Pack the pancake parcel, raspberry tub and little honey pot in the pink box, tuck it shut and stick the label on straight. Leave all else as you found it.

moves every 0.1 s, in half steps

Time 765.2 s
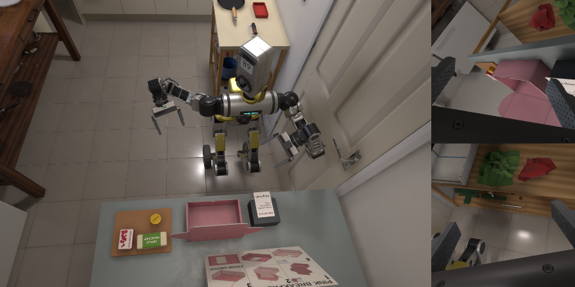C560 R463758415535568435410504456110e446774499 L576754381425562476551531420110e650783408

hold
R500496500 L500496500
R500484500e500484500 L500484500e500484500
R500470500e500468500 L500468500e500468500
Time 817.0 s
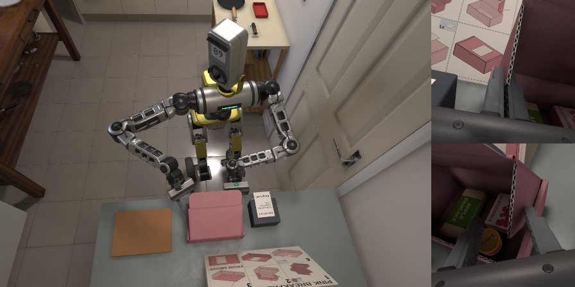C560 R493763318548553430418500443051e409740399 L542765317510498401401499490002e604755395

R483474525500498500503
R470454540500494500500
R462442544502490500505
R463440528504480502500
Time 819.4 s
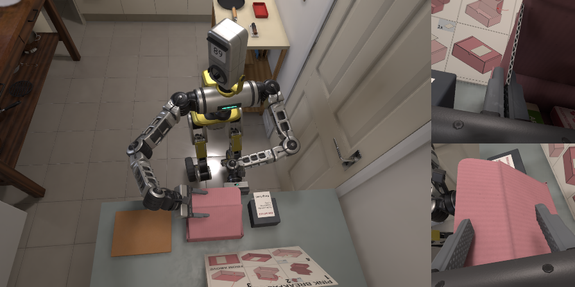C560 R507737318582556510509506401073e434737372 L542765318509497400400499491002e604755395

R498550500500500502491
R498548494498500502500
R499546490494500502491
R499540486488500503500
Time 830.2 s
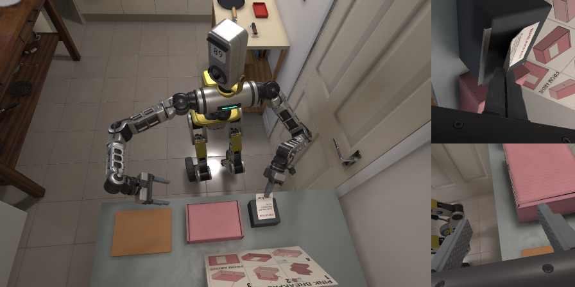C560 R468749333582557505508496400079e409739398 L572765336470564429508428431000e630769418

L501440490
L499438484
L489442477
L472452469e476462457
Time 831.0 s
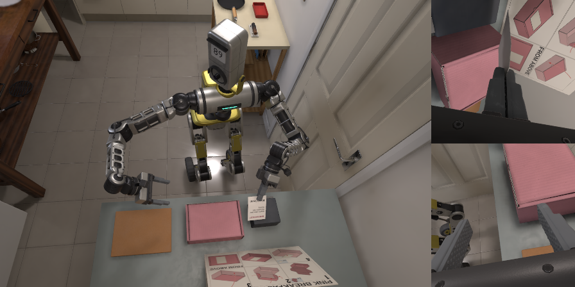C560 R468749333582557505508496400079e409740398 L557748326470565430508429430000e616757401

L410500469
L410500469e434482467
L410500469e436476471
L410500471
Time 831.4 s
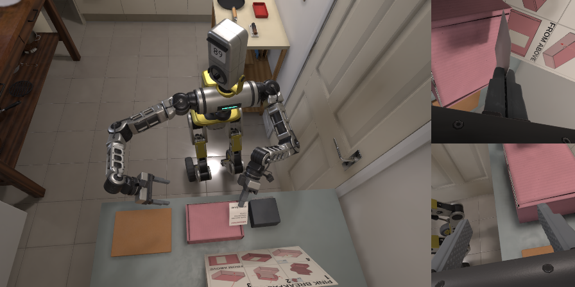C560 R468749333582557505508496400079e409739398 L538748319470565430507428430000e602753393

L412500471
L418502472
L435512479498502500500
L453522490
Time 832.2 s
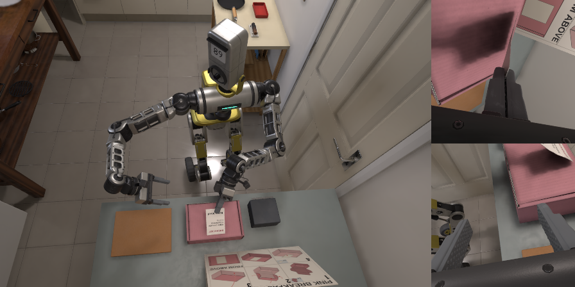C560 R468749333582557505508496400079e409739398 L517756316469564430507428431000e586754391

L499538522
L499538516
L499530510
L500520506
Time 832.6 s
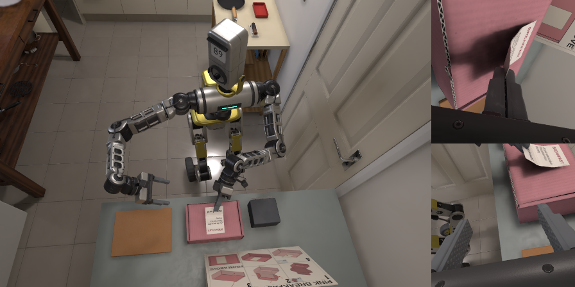C560 R468749333582557505508496400079e409739398 L516764320469564430507428431000e588759393

L500510504
hold
hold
hold
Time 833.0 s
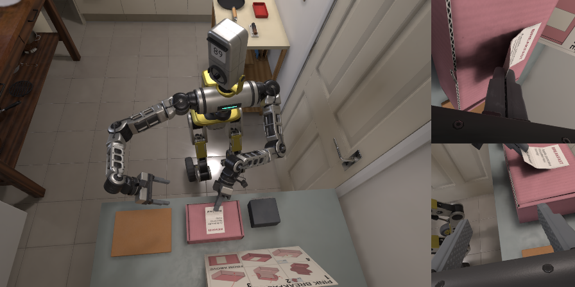C560 R468749333582557505508496400079e409739398 L516765320469564430507428431000e589760393

R514504491500500500483 L500500498
R533508478500500500466 L500502498
R558516463502500500500 L498504498
R579520450502500502483 L498508498
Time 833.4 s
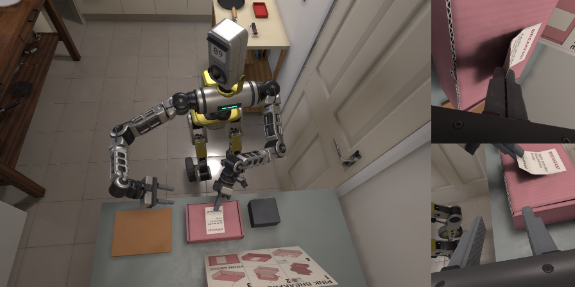C560 R474751328582557505509497400045e413741392 L516766320469564430507428431000e589760393

R593524441502502502500e557514435 L498508498
R597524439502502502482e565508434
R597524439e573508436
R599524437500502500490e579504440 L500500500
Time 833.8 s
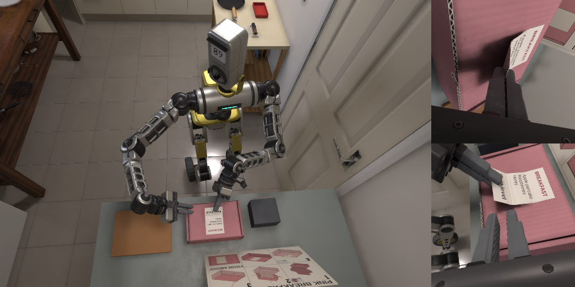C560 R495756315581558506508499400010e427744378 L516767320469564430507428431000e588761394

R597526439500504500500e583502444
R589528443502502502500
R570534454
R548536467500502500500
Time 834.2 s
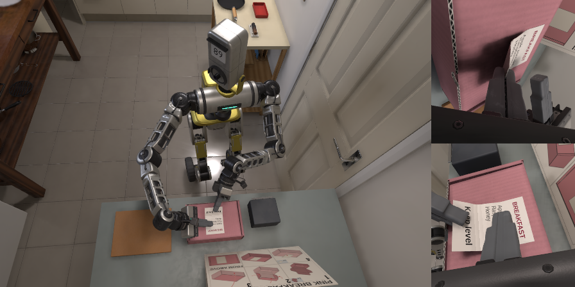C560 R514762304581559507508501400000e446744367 L516767320469564430507428431000e588761394

R525532483
R508526494
R500528498
R500532500
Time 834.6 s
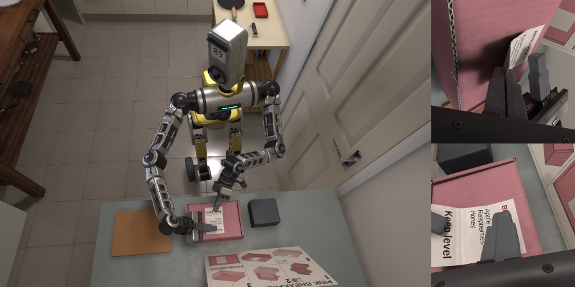C560 R517769301581559506507500400000e449746366 L516767320469564430507428431000e588761394

R500522500
hold
hold
L500500500500498500510
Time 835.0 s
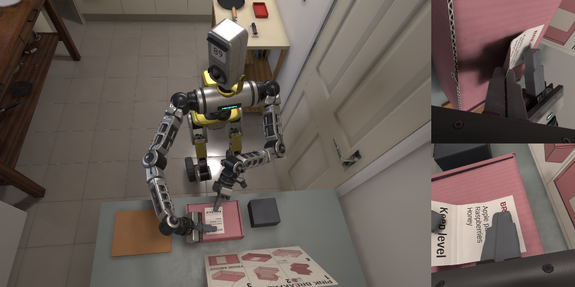C560 R517770301581558505507500400000e449747366 L516767320469564430507428431000e588761394

L500498500500498500514
hold
L500496500
L502490506
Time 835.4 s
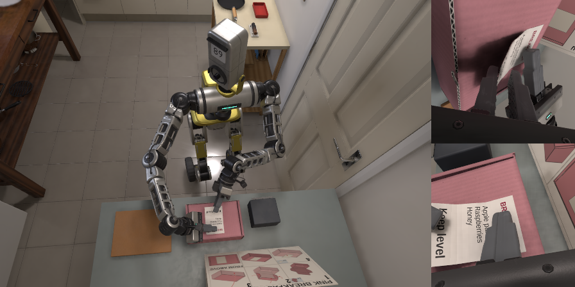C560 R517770301581558505507500400000e449747366 L516766320470564429507428431014e588761394

R498506500 L507484512502500500509
R498496504 L515474519
R499484512 L525464527500500500513
R496482536 L542454528e538484500
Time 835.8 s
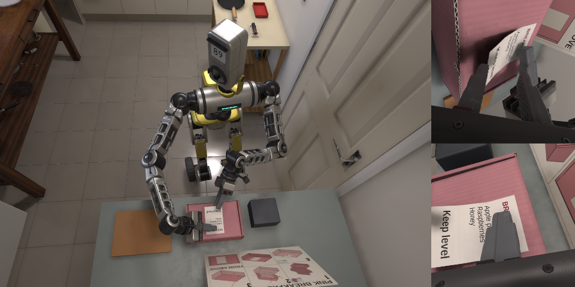C560 R517769303581559506507500400000e448747367 L519761324470564430507428431036e591760393

R493494558 L555450523500500500514
R494512544 L567446516
R499522518 L573446512500500500513
R500518502 L577446512
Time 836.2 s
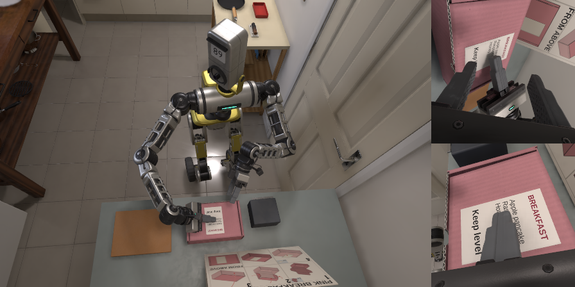C560 R516771311581559505506500400000e439750371 L533749328470564429508428431063e601756394

R500504500 L577446512502500500507e551474509
R498494504 L573448512e547472510
R499484512 L567452510e539476510
R496484538 L551464509e528482509
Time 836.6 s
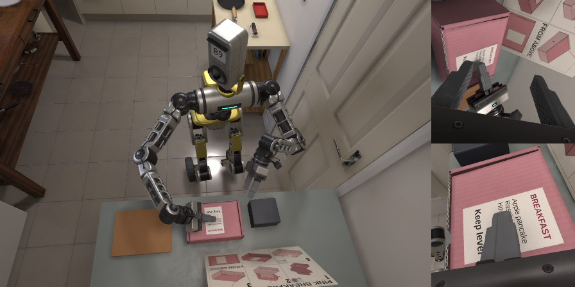C560 R516769312581559505507500400000e438749372 L549738331469565430508428431070e611751397

R495494558 L534476506
R494512544 L516488501
R499522516
R500518500
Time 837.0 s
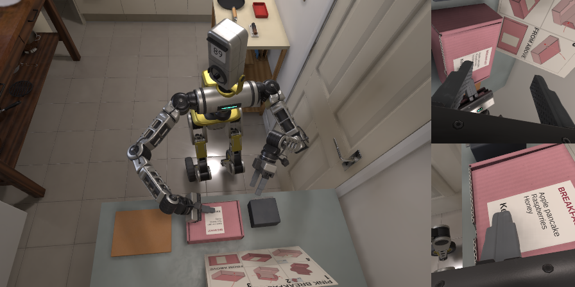C560 R515771321581559505506500400000e431751377 L553734332469565430507428431070e614749397

hold
hold
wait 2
R500492500
R498478500500500502518
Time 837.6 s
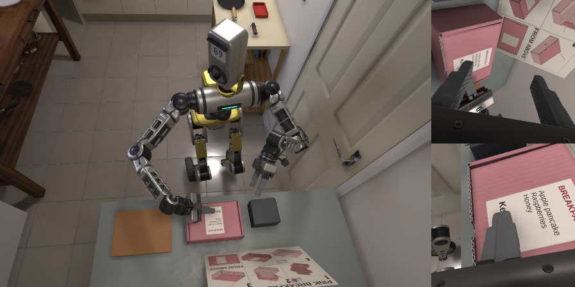C560 R515771320581559506507500400000e431751377 L553735332470565430508428431070e614749397

R490458501
R476444501500500500526
R454444500
R434450501500500500521
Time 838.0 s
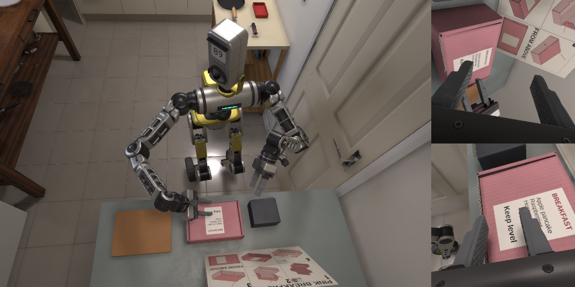C560 R510760321581559505506500400039e429747377 L553735332470565430508428431070e614749397

R418456504
R412456505500500500510
R416460504
R422464504
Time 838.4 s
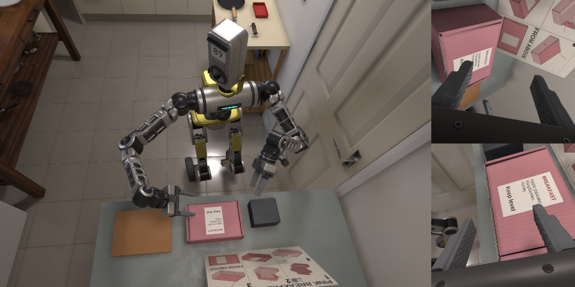C560 R492751322581559505506500400070e422742382 L553735332470565430508428431070e614749397

R440474503
R462484502
R482492501
hold
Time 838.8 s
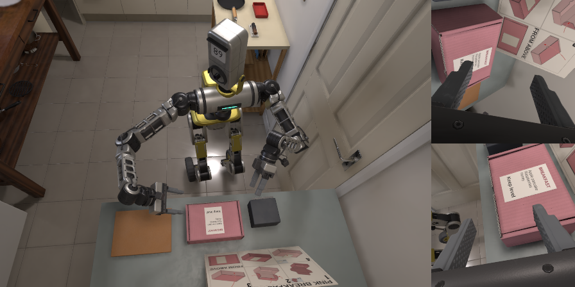C560 R482747322581559505506500400070e420740384 L553735332470565430508428431070e614749397

hold
hold
hold
hold
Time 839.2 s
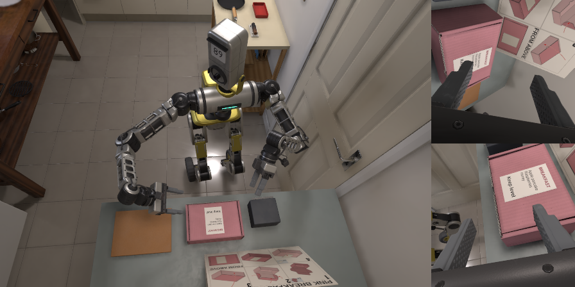C560 R482747322581559505506500400070e420740384 L553735332470565430508428431070e614749397

hold
hold
hold
hold
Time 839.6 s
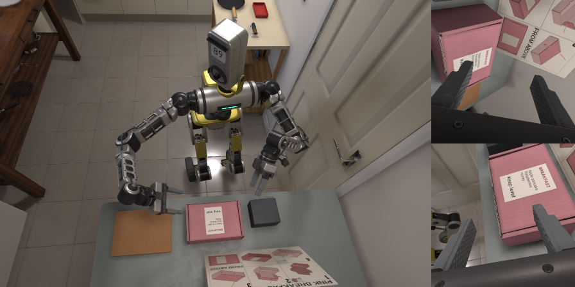C560 R482747322581559505506500400070e420740384 L553735332470565430508428431070e614749397

done
